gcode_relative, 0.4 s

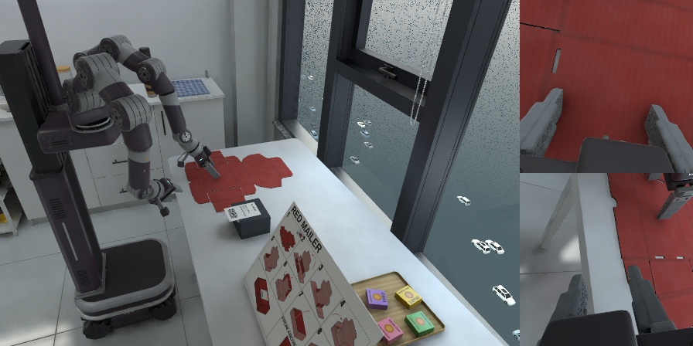R 284 -251 58, 50 60 -63, 78 0 62, 46. L 481 -64 20, 54 0 -84, -1 -100 0, 90. Base. Camera 226 -1389 838, 29 80 -53, 94 -33 1

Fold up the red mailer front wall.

T1 G91 G1 X0.4 Y-0.2 Z-0.2
T2 G91 G1 X-37.9 Y18.6 Z0.2 A0.1 B-0.1 C0.3 S90.0
